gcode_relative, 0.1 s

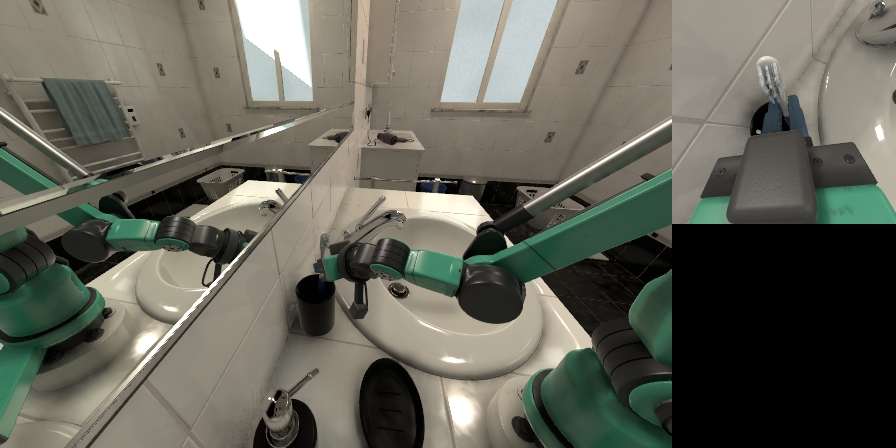R 353 129 130, 79 6 -61, -3 -99 -13, 9. Camera 75 289 411, 71 -48 -51, -56 -83 0

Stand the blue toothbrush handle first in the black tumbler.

G91 G1 X0.0 Y0.0 Z0.0 A0.0 B0.0 C0.0 S0.1
